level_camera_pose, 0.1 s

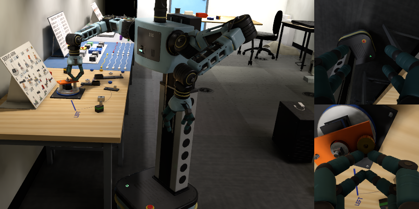R -437 576 1778, 3 100 -8, 93 0 37, 4, tips 19 -11 128, 19 9 128, -19 3 128, -19 -6 128. L 106 539 1142, -6 98 17, -96 0 -29, 54, tips 19 35 131, 19 -35 131, -19 -35 131, -19 35 131. Base. Camera 674, 2 37 93, 100 -6 0
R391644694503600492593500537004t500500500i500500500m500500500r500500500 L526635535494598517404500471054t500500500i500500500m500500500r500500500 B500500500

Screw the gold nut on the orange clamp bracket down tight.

R389644695502600492597500523000t501518491i497469478m500469476r500532477 L526635536495598517404500471054t500499500
